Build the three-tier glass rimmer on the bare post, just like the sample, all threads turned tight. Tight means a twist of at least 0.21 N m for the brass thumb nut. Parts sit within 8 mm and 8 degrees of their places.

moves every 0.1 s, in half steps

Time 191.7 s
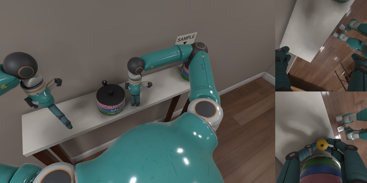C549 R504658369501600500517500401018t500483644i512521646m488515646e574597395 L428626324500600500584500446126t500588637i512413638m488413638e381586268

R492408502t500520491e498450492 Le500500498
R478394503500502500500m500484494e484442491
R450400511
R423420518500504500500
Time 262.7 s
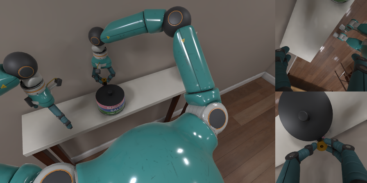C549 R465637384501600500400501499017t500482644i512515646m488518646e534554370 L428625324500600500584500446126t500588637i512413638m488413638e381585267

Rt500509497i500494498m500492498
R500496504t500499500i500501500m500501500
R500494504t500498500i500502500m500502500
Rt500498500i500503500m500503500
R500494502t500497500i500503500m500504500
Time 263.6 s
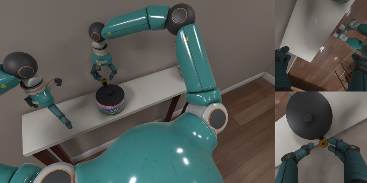C549 R467630382500600500400500500037t500472645i512527646m488526646e537550368 L428626324500600500584500446126t500588637i512413638m488413638e381585267

R553466443498498500500e548446459
R532484466
hold
hold
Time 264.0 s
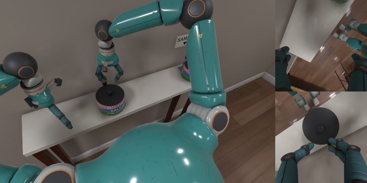C549 R474625375500600499400500499038t500472645i512527646m488527646e544542362 L428625324500600500584500446126t500588637i512413638m488413638e381585267

hold
hold
hold
hold
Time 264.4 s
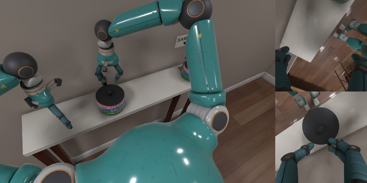C549 R474626375500600499400500499038t500472645i512527646m488527646e544543362 L428626324500600500584500446126t500588637i512413638m488413638e381585267

hold
hold
hold
hold
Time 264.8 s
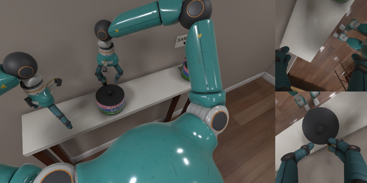C549 R474626375500600499400500499038t500472645i512527646m488527646e544543362 L428626324500600500584500446126t500588637i512413638m488413638e381585267

hold
hold
hold
hold
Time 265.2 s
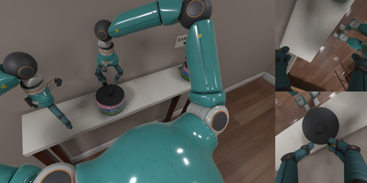C549 R474626375500600499400500499038t500472645i512527646m488527646e544543362 L428626324500600500584500446126t500588637i512413638m488413638e381585267

done
